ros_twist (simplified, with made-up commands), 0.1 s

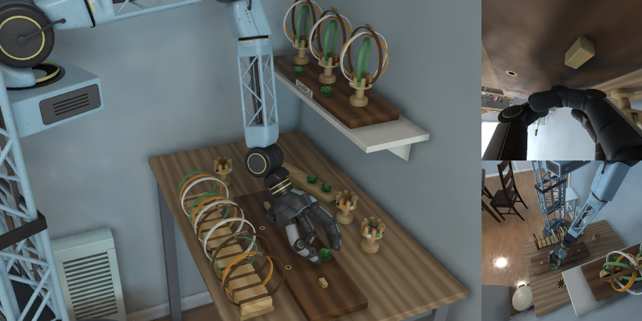R 503 -517 55, 2 -72 -70, 100 6 -3, 54, tips 0 -23 176, 30 -25 119, 0 55 178, -30 31 178. Base. Camera -367 -1114 949, 60 61 -51, 71 -70 0

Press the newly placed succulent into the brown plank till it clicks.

twist: {linear: {x: -0.049, y: -0.002, z: 0.066}, angular: {x: 0.00, y: 0.00, z: 0.00}}
gripper: {position: 0.054}
thumb: {thumb_x: 0.000, thumb_y: 0.000, thumb_z: 0.000}
index: {index_x: 0.000, index_y: 0.000, index_z: 0.000}
middle: {middle_x: 0.000, middle_y: 0.000, middle_z: 0.000}
ring: {ring_x: 0.000, ring_y: 0.000, ring_z: 0.000}
cmd_vel: {linear: {x: 0.000, y: 0.000}, angular: {z: 0.00}}
